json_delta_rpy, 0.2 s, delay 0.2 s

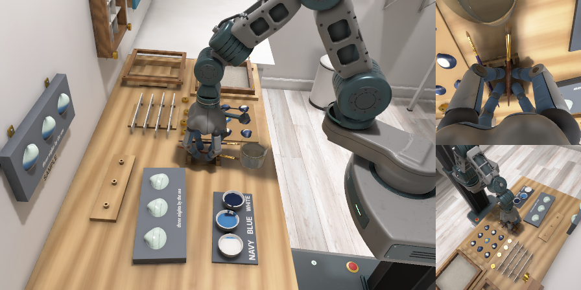R 542 -112 30, 0 0 -100, 80 59 0, 27, tips 0 -23 157, 23 0 158, 0 23 157, -23 0 158. Base. Camera 502 620 670, 1 -77 -64, -99 -7 8

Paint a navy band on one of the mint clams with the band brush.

{"arm": {"grip": 0.09, "thumb": {"thumb_x": 0.0, "thumb_y": 3.5, "thumb_z": 0.1}, "index": {"index_x": -4.0, "index_y": 0.0, "index_z": 0.1}, "middle": {"middle_x": 0.0, "middle_y": -2.4, "middle_z": 0.0}, "ring": {"ring_x": 4.1, "ring_y": 0.0, "ring_z": 0.1}}}
